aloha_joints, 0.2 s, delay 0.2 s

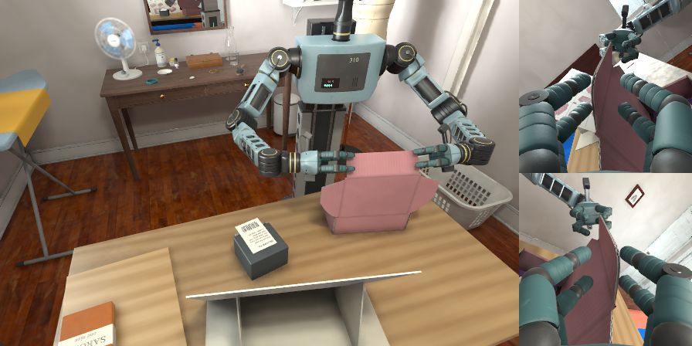R joints 37 37 -32 80 135 -63 -31, 555 -92 1029, 14 99 4, 76 -14 64, 29, tips 19 -22 131, 19 22 131, -19 23 131, -19 -22 131. L joints 38 39 -35 81 138 -62 -33, 555 97 1030, 15 -99 3, -76 -14 -63, 29, tips 19 23 131, 19 -23 131, -19 -23 131, -19 22 131. Torso joints 677. Base. Camera 1245 -376 1520, -80 4 -60, 6 100 -2
[0.663, 0.686, -0.606, 1.413, 2.415, -1.074, -0.568, 0.26, 0.019, 0.023, 0.131, 0.019, -0.023, 0.131, -0.019, -0.023, 0.131, -0.019, 0.022, 0.131, 0.643, 0.639, -0.556, 1.402, 2.356, -1.099, -0.549, 0.26, 0.019, -0.022, 0.131, 0.019, 0.022, 0.131, -0.019, 0.023, 0.131, -0.019, -0.022, 0.131, 0.677, 0.000, 0.000, 0.000]

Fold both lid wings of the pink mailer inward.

[0.690, 0.793, -0.596, 1.403, 2.404, -1.156, -0.481, 0.19, 0.019, 0.022, 0.131, 0.019, -0.019, 0.131, -0.019, -0.020, 0.131, -0.019, 0.019, 0.131, 0.677, 0.758, -0.564, 1.395, 2.371, -1.169, -0.474, 0.25, 0.019, -0.022, 0.131, 0.019, 0.022, 0.130, -0.019, 0.023, 0.131, -0.019, -0.023, 0.131, 0.677, 0.000, 0.000, 0.000]
